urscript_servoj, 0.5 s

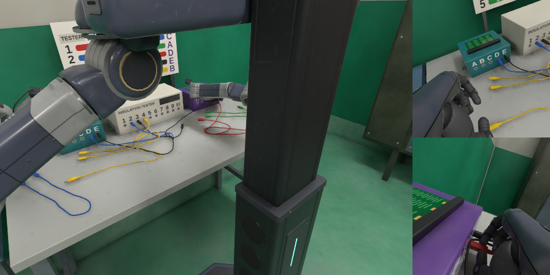R joints 29 44 -56 47 -31 -75 121, 634 -440 36, 40 -37 -84, -1 -91 40, 0, tips 15 36 106, 18 57 108, 6 45 63, -10 43 56, -22 42 51. L joints 94 67 -91 98 91 -55 0, 446 338 153, -3 -41 -91, -100 9 0, 12, tips 17 -28 106, 17 -66 108, 6 -43 74, -10 -40 66, -21 -39 60. Torso joints 663. Base. Camera -343 362 532, 69 -52 -50, -62 -79 -3
servoj([0.5078, 0.7615, -0.9850, 0.8151, -0.5396, -1.3063, 2.1167]) # right
rq_move(255) # right
set_thumb([0.015, 0.036, 0.106]) # right
set_index([0.018, 0.057, 0.108]) # right
set_middle([0.006, 0.045, 0.063]) # right
set_ring([-0.010, 0.043, 0.056]) # right
set_little([-0.022, 0.042, 0.051]) # right
servoj([1.6381, 1.1675, -1.5845, 1.7107, 1.5919, -0.9686, -0.0014]) # left
rq_move(224) # left
set_thumb([0.017, -0.028, 0.106]) # left
set_index([0.017, -0.066, 0.108]) # left
set_middle([0.006, -0.043, 0.074]) # left
set_ring([-0.010, -0.040, 0.066]) # left
set_little([-0.021, -0.039, 0.060]) # left
set_torso([0.663])
set_base([0.000, 0.000, 0.0000])

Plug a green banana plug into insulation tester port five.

servoj([0.5494, 0.7364, -1.0104, 0.8788, -0.5458, -1.3253, 2.1010]) # right
set_thumb([0.020, 0.057, 0.093]) # right
set_index([0.023, 0.035, 0.093]) # right
set_ring([-0.011, 0.043, 0.056]) # right
set_little([-0.021, 0.041, 0.051]) # right
servoj([1.6453, 1.1683, -1.5841, 1.7174, 1.5934, -0.9701, -0.0021]) # left
rq_move(225) # left
set_thumb([0.017, -0.027, 0.106]) # left
